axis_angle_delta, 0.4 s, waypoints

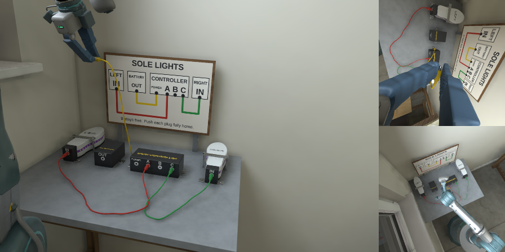R 575 90 428, 46 -12 -88, 85 -23 48, 8. Base. Camera -212 -285 521, 94 9 -34, 12 -99 6

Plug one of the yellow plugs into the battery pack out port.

position: -2.5 0.5 0.6; rotation: 0.04 0.99 -0.10 0.6; gripper: 0.0
